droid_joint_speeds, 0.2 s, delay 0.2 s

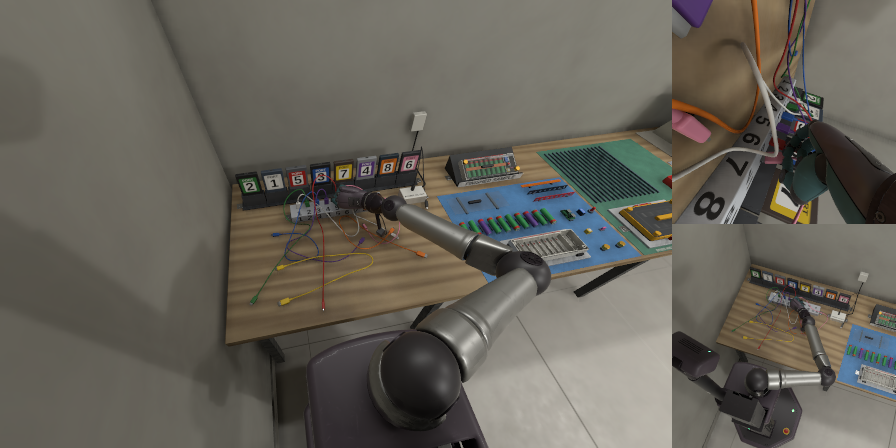R joints 66 101 77 95 -53 11 -126, 675 -17 65, 91 1 -40, -1 100 1, 0, tips 16 48 104, 19 57 105, 6 45 63, -10 42 56, -22 42 51. Torso joints 683. Base. Camera 11 139 762, 60 -12 -79, -19 -98 0

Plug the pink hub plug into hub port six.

[0.00, 0.04, 0.00, -0.02, -0.01, 0.01, -0.03, 1.00, 0.000, 0.000, 0.000, 0.000, 0.000, 0.000, 0.000, 0.000, 0.000, 0.000, 0.000, 0.000, 0.000, 0.000, 0.000, 0.000, 0.000, 0.000, 0.00]
